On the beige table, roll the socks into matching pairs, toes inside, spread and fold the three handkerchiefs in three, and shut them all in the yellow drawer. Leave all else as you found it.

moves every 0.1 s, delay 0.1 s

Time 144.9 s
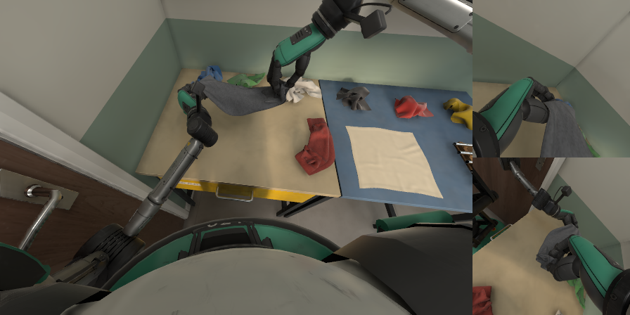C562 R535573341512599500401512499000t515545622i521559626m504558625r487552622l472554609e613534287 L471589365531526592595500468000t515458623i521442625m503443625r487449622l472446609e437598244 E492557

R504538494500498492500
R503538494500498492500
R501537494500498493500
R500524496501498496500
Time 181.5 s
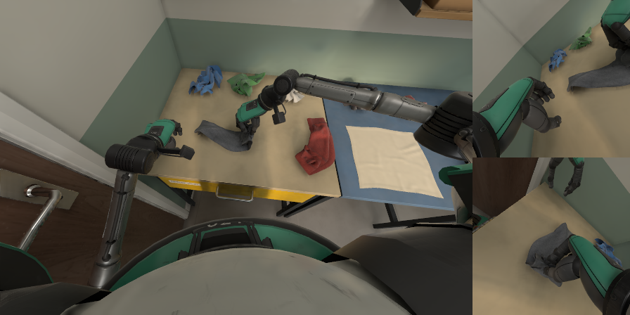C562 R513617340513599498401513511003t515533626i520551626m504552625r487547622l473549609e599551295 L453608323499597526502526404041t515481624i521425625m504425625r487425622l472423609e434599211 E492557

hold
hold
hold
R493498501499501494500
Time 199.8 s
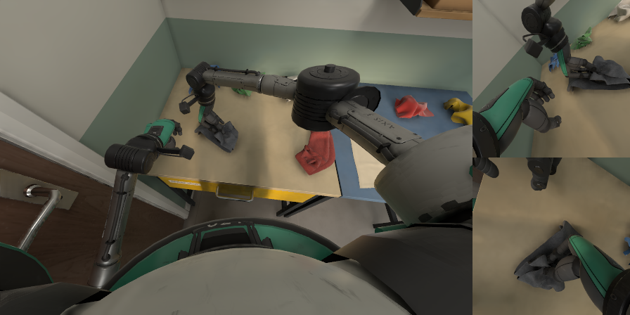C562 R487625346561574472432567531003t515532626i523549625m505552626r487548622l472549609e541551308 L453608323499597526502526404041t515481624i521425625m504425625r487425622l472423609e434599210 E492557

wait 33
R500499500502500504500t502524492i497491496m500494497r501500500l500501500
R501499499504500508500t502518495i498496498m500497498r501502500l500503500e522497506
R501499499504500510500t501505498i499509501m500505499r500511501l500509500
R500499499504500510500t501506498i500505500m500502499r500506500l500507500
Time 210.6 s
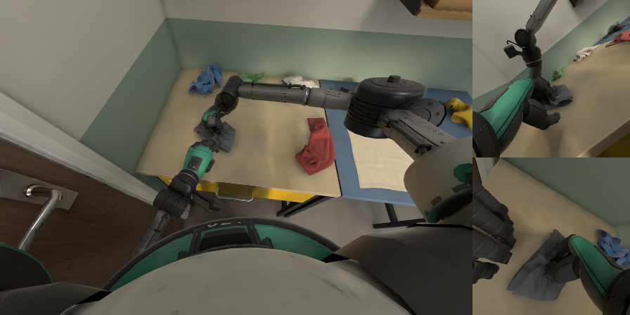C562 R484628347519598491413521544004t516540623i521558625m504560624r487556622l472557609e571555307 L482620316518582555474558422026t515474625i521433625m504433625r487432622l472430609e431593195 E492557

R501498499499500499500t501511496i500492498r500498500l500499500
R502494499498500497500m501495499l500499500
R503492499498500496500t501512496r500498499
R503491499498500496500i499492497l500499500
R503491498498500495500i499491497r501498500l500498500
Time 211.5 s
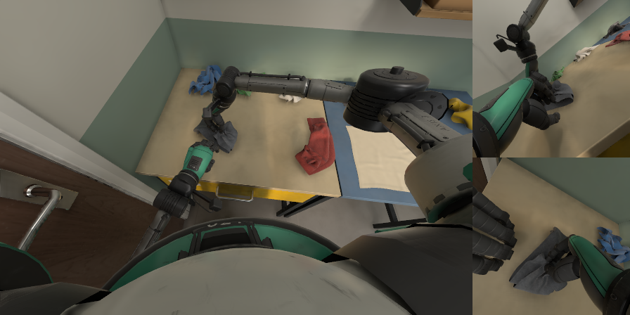C562 R487623346527595487415530543004t516539623i521557625m504558625r488553622l472554609e569551308 L482620316518582555474558422026t515474625i521433625m504433625r487432622l472430609e431593195 E492557

hold
hold
R502501499498498495500t501514495
R505502498496497490500
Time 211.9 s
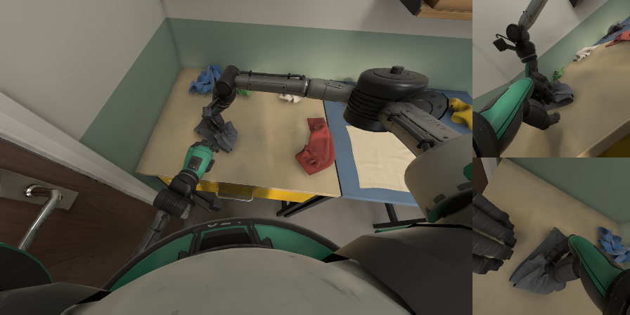C562 R487623346527595486415531543004t516539623i521557625m504558625r487553622l472554609e569551308 L482620316518582555474557422026t515474625i521433625m504433625r487432622l472430609e431593195 E492557

R506502498495496487500
R506502498495496487500i499491497
R506501498494496487500
R507502498494497487500
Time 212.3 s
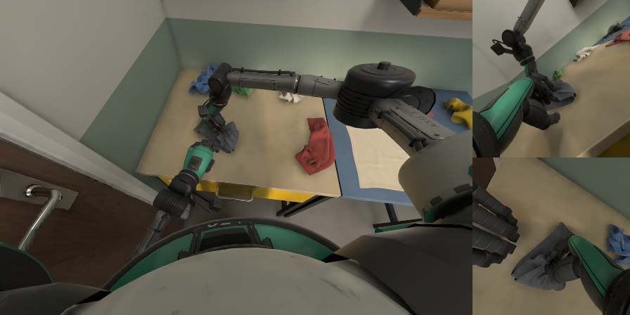C562 R489623345542589482419546536004t516539624i521556625m504558625r487553622l472554609e562550310 L482620316518582555474557422026t515474625i521433625m504433625r487432622l472430609e431593194 E492557

R507502498495497488500i500491497r500499500
R507502497495496488500l500499500
R507501497496496489500
R507501498497496490500
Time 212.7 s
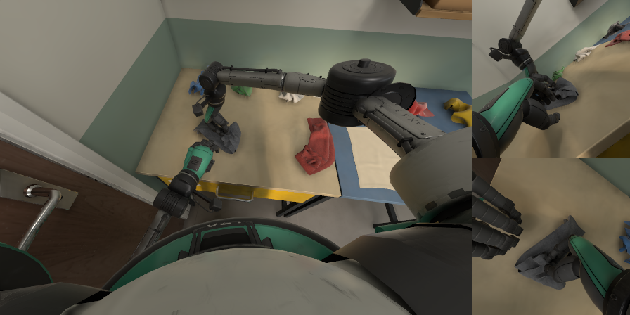C562 R493624344558578478427562528004t516538624i521556625m504558625r487552622l472554609e554549310 L482620316518582555474557422026t515474625i521433625m504433625r487432622l472430609e431593194 E492557

R507501498498496491500
R508502497497496491500m500495499
R508502497497496491500
R508502497497497491500m500495498
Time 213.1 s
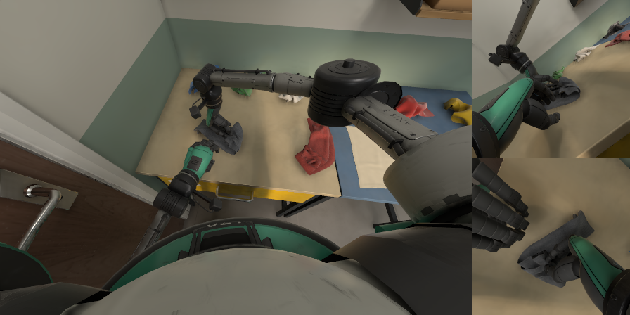C562 R496624343569569478434572521003t517538624i521556625m504558625r487552622l472553609e549549310 L482620316518582555474558422026t515474625i521433625m504433625r487432622l472430609e431593195 E492557

R508501498498497491500t500516495i499491497r501499500
R508501498498496491500t500516494
hold
R502500499499499498500i500490496m500495498r500499500l500499500
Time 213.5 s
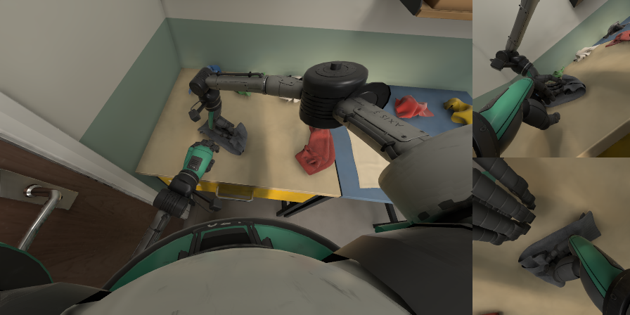C562 R500624342578559479443581516003t516538624i521556625m504557625r488551622l472553609e544550309 L482620316518582555474557422026t515474625i521433625m504433625r487432622l472430609e431593195 E492557

hold
hold
hold
L512499506t500498500i500502500m500502500r500503500l500503500
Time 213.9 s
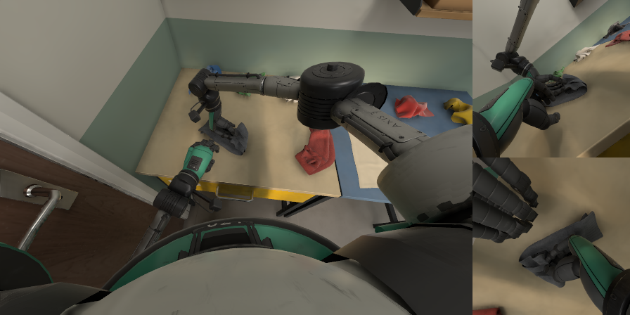C562 R500624342579557479444582514003t517538624i521556625m504557625r488551622l472552609e543550309 L482620316518582555474557422026t515474625i521433625m504433625r487432622l472430609e431593195 E492557

L523498512500499500500t501494499m500500501r500505500l500505500
R500500500 L529497516500498500500t501485496i500506498m500502499
L528498515t500496500i500504500m500504500r500503500l500504500
L526498514500498500500t499499501m500505500r500503500l500503500
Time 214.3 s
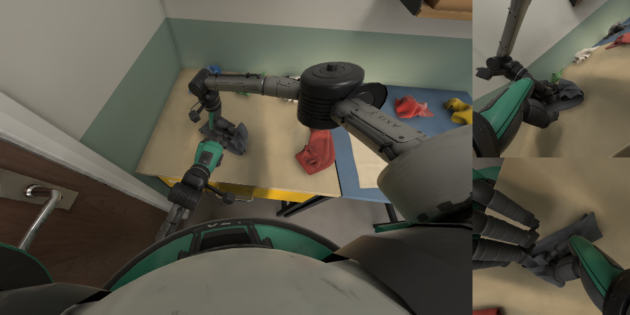C562 R500624342579557479444582515003t517538624i521556625m504557625r488551622l472552609e543550309 L491620321517582555476557422013t516464623i521437624m504434625r487436622l472434609e439596198 E492557

L522499513500498500500i500501501r500505500l500505500
L520499511500498500500t500498500i500504500m500504500
L516499509t501496499i500502500m500501500e514502510
L510499505500499500500t502487496i500507498m500503499e496503512
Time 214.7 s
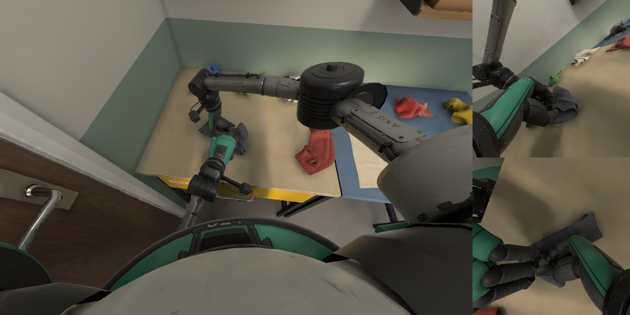C562 R500624342579557479444582515003t517538624i521556625m504557625r488551622l472552609e543550309 L500620326516582555477557421010t515465624i521440625m504440625r487441622l472439609e451598203 E492557

Lt500501500i500501500m500501500e479505513
Lt500494498i500504499m500502499e471505515
L500500499t499506502i500498501m500501500e468504518
L501499500t500499500i499500500r500503500l500502500e471502519
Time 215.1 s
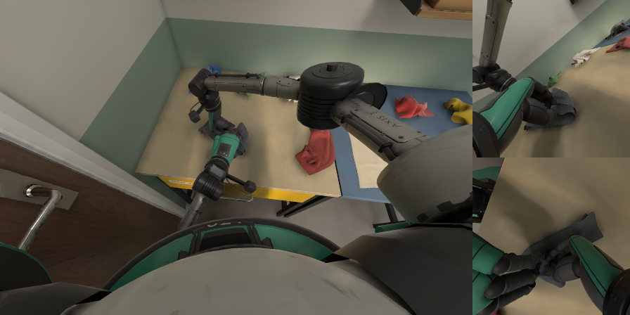C562 R500624341579557479444582515003t517538624i521556625m504557625r488551622l472552609e543550309 L501620327515582555478557421002t516459622i521444624m504441624r487441621l472440609e446600208 E492557

L504500502t501491497i500505498m500503499e484501515
L506500504500499500500t500501501i500502501m500503501e496501511
L506501503t500495499i500503500m500501500e500501509
L504502503t499505502i500499501m500500501e497501508
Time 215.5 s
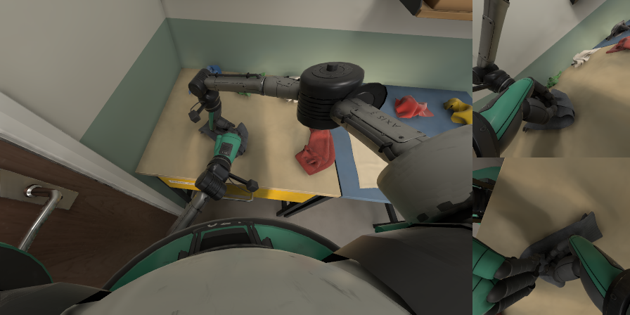C562 R500624342579557479444582515003t517538624i521556625m504557625r488551622l472552609e543550309 L503620328514582556479557421000t516458623i521445625m504444625r487444622l472442609e439600214 E492557

L502504502t500499500i500502499m500501500e496500507
L502505502t501491497i500506498m500503499e496500507
L502507502t500503501i500499500m500501500e496500506
L502509501i500498501e497500505
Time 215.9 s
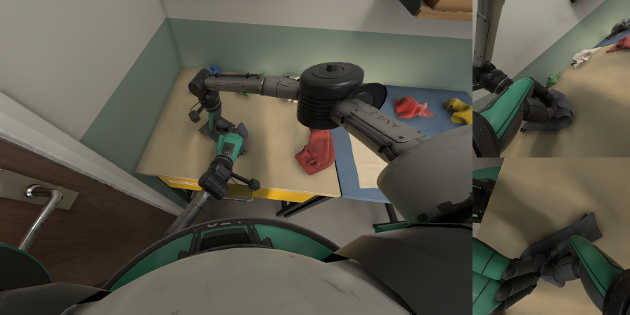C562 R500624342579557479444582515003t517538624i521556625m504557625r488551622l472552609e543550309 L504622329514582556479557421000t515457623i521447625m504446624r487444621l472442609e438601217 E492557

L502510501e499500502
L501511501t500502501
L501512500
L501511500
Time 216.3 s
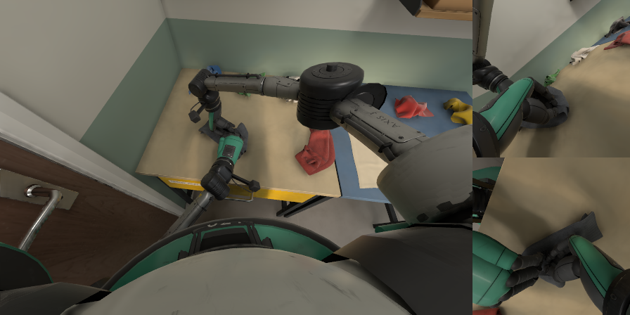C562 R500625342579557479444582515003t517538624i521556625m504557625r488551622l472552609e543550309 L504626330514582556479557421002t515462624i521445626m504445625r487444621l472442609e437601218 E492557

L501507499
L500503500
hold
hold
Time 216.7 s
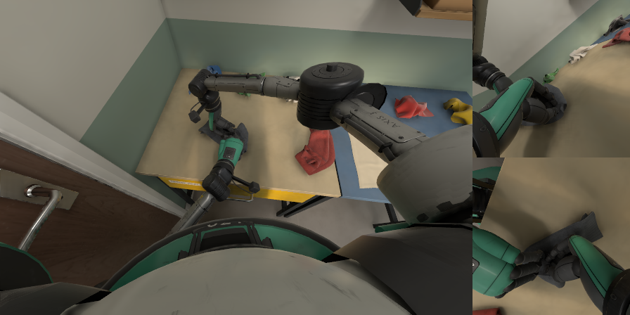C562 R500625342579557479444582515003t517538624i522556625m504557625r488551622l472552609e543550309 L504629330514582556479557421002t515461625i521444626m504445625r487444621l472442609e439601217 E492557

R500499500501500503500
R500499500502500506500t500511496i499494498m501497499r500502500l500503500e514495504 Lr501499500
R500499501502500508500t499501499i499500499m500501500r500507500l500506500
R499499501502500508500t498497500i500503500m500502500r500507500l500508500
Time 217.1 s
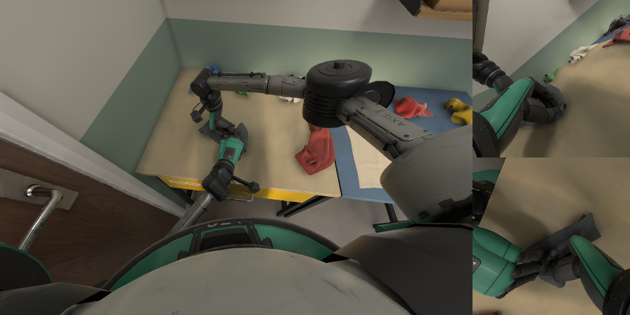C562 R500625342576562481440579516004t517538624i521556625m504557625r488552622l472554609e546549309 L504629330514582556479557421002t515461625i521444626m504445625r488444621l472442609e439601217 E492557

R498499500502500509500t498492500i500507500m500506500r500507499l500510500
R498498500502500508500t498495500i500504500m500504500r500505500l500505500 Lt500501500
R498498501501500508500t499492500i500507500m500507500r500509500l500508500 Lr499500500
R498499502501500508500t500497500i500502500m500502500r500505500l500503500
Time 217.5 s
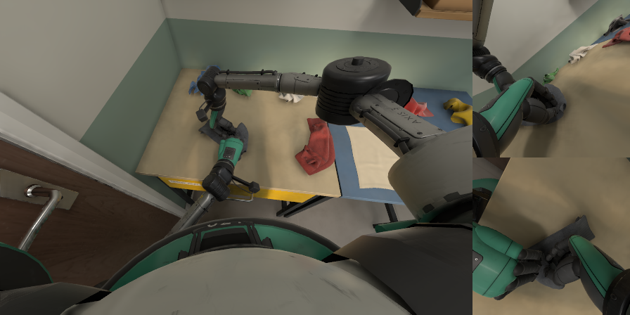C562 R499624342568571483432571518015t515532624i521562625m504562625r488560622l472563609e553548310 L504629330514582556479557421002t515461624i521444626m504445625r488444621l472442609e439601217 E492557

R498499502502500508500t500494500i500506500m500506500r500508500l500507500
R497499502502501508500t500498500i500503500m500503500r500503500l500503500 Lt500501500
R496498502502501509500t500495500i500506500m500506500r500506500l500506500
R495498502503500510500t500498500i500502500m500502500r500502500l500503500
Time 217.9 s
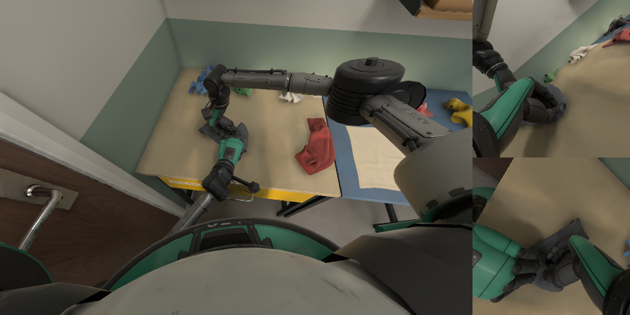C562 R498624343560579484424562520026t515526624i521567625m504568625r488568622l472570609e558549310 L504629330514582556479557421002t515462624i521444626m504445625r487444621l472442609e439601217 E492557

R494497503503500511500t500495500i500505500m500505500r500505500l500505500
R493496503503500511500t500497500i500502500m500502500r500502500l500503500
R495496502502500510500t500495500i500505500m500505500r500505500l500505500
R497496501502500510500i500502500m500502500r500502500l500502500
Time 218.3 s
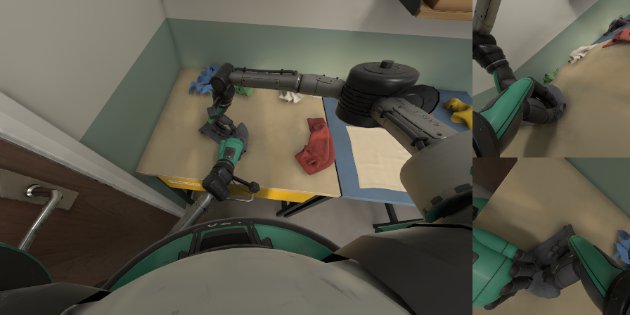C562 R495623344547587488416549522035t514522624i521572625m504572625r488573622l472575609e564550310 L504629330514582556479557421002t515462624i521444626m504445625r487444621l472442609e439601217 E492557

R500495500503500513500t501494500i500505500m500505500r500505500l500505500
R503495500504500515500t501497500i500502500m500502500r500502500l500502500e530501493
R506494499504500516500t500495500i500506500m500506500r500506500l500505500
R508493498504500516500t500498500i500503500m500502500r500502500l500502500
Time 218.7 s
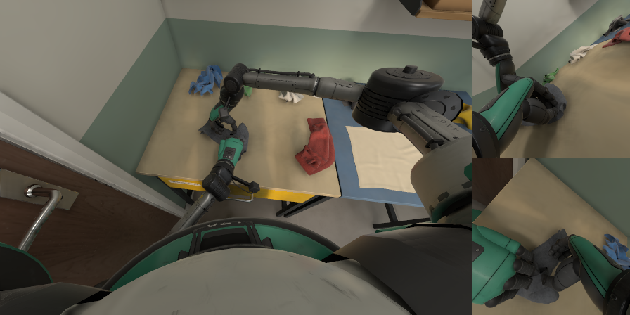C562 R494622345531595492408532524044t515517624i521576625m504576625r488577622l472579609e573551308 L504629330514582556479557421002t515462624i521444626m504445625r487444621l472442609e439601217 E492557

R511492497504500516500t500494500i500506500m500506500r500506500l501505500
R513491497503500516500t500498500i500502500m500502500r500502500l501502500
R515492497503500516500t500494500i500506500m500506500r500506500l500505500
R517491497504500516500t500498500i500502500m500502500r500502500l500502500
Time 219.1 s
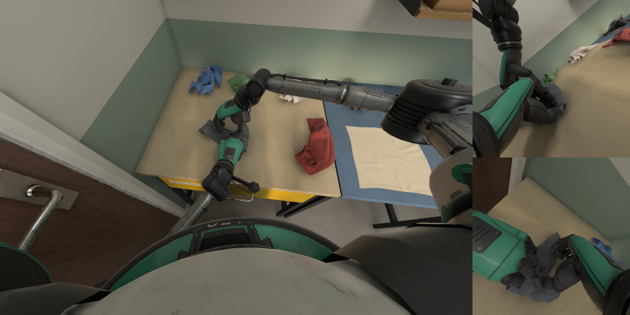C562 R498619344509600498404509525054t515513624i521582625m504582625r488582622l473584609e588552302 L504629330514582556479557421002t515462624i521444626m504445625r487444621l472442609e439601217 E492557

R520490496504500516500t500493500i500506500m500506500r500506500l500504500
R520490496503501514500
R514494498502501509500
R505498499l500502499
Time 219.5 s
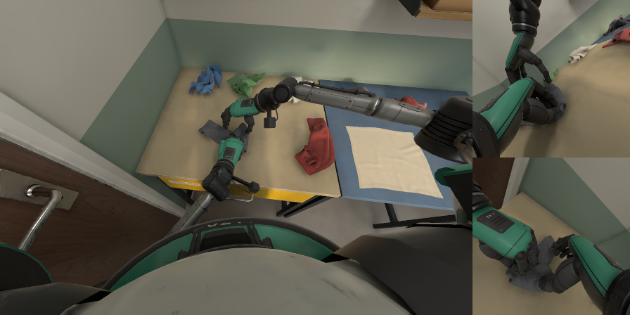C562 R505615343488599503404488526066t515506624i521588625m504587625r488588622l472589609e601553293 L504629330514582556479557421002t515462624i521444626m504445625r487444621l472442609e438601217 E492557

hold
hold
R509503499500498501500t500501500i500499500m500499500r500499500l500502500
R518507498500497501500t500503500i500498500m500498500r500498500l499501500
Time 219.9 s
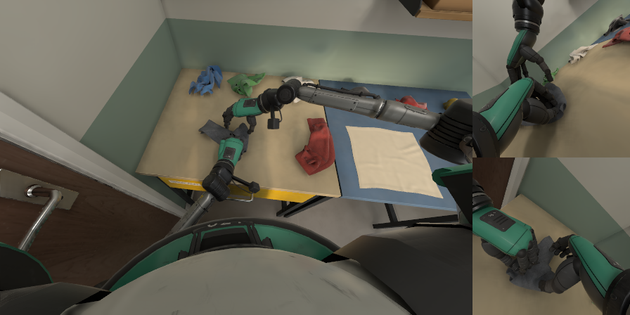C562 R505615343487599504404486525068t515505624i521588625m504588625r487588622l473587610e603553291 L504629330514582556479557421002t515462624i521444626m504445625r487444621l472442609e439601217 E492557

R523509498500497502500t500506500m500499500
R519509498500497502500t500503500i500498500m500498500r500498500 Lt500501501
R514509499500497502500t500504500i500498500r500498500l500498500
R509510499500497501500t500500501m500498500l500501499
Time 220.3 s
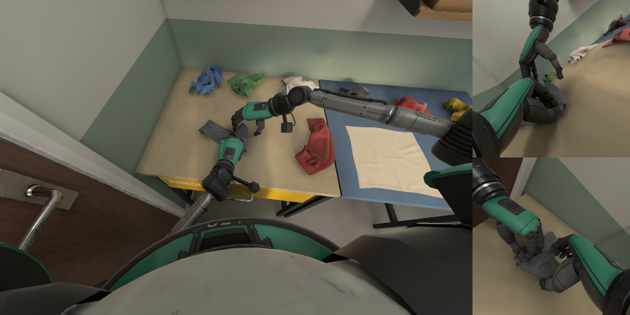C562 R513618342484599503404483521061t515509624i521586625m504586625r488586622l472588610e607553287 L504629330514582556479557421002t515462625i521444626m504445625r487444621l472442609e438601217 E492557

R505510500
R502511499500499500500t500499500l500500499
R500510500l500499500e498501502 Lt500501500
R500510500
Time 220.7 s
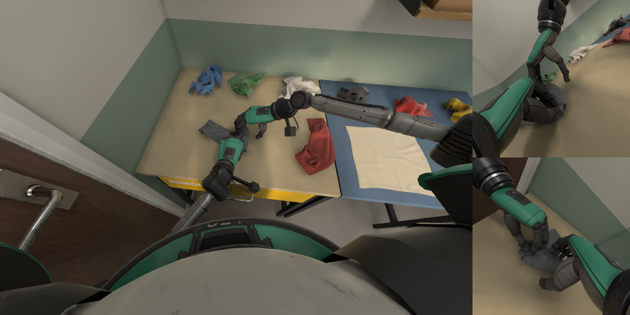C562 R515623342483598503403483518060t515510625i521585625m504585625r488585622l472588609e607555286 L504629330514582556479557421002t515462625i521445626m504445625r487444621l472442609e439601217 E492557

R500510500
R500511499 Lt500501500
R500512500
R500511500
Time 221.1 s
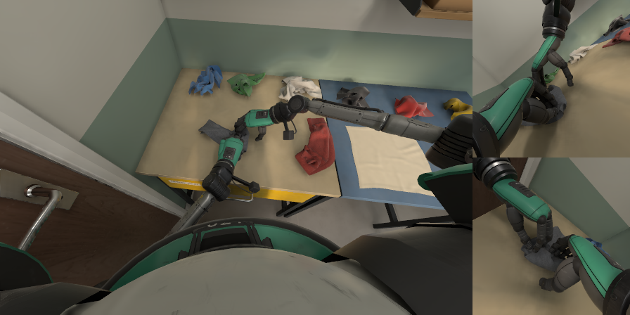C562 R515627342483598503403483518060t515509624i521585625m504585625r488585622l472588609e606556286 L504629330514582556479557421002t515462625i521445626m504445625r487444621l472442609e439601217 E492557

R500507500
R500503500
hold
hold
R499501500500500500500t500501500i500499500r500496500l500495500 L499496498
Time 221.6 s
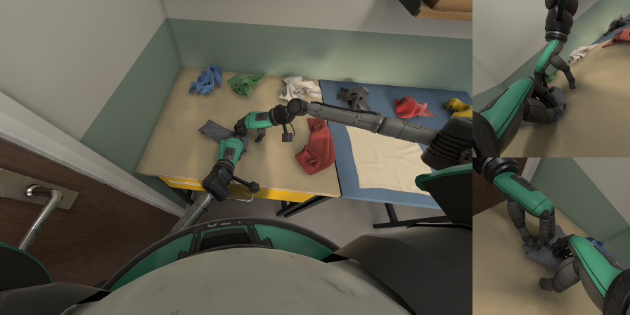C562 R515629342483598503403482518060t515509624i521585625m504585625r488585622l472588609e606557286 L504629330514582556479557421002t515462625i521445626m504445625r487444621l472442609e439601217 E492557

R499501500500500501500t500506500i500497500m500499500r500494500l500494500 L499492496t500500499
R498501500500500502500t500502500i500498500m500498500r500498500l500497500 L499491495
R498501500500500502500t500505500i500495500m500495500r500495500l500496500 L500492496t500499500
R498501500501500502500t500504500i500495500 L500493496
